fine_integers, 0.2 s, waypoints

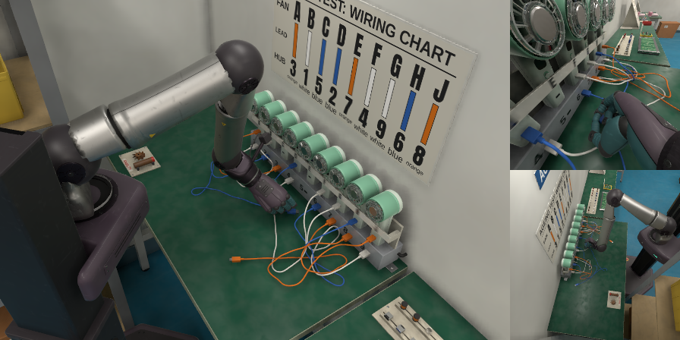R 420 -364 21, 50 -34 -80, -63 -77 -7, 0, tips 17 41 106, 20 51 107, 6 44 71, -10 40 63, -21 39 57. Base. Camera -459 -472 901, 73 17 -66, 24 -97 1
42012,-36419,2073,26699,-9866,9189,0,1742,4135,10591,1978,5109,10701,594,4367,7101,-1003,3999,6346,-2104,3939,5720,0,0,0

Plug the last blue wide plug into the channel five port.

40385,-35312,2941,25930,-11899,7267,1236,1742,2844,10670,1756,6880,10802,593,4367,7301,-1003,3999,6546,-2104,3939,5920,-25,7,1
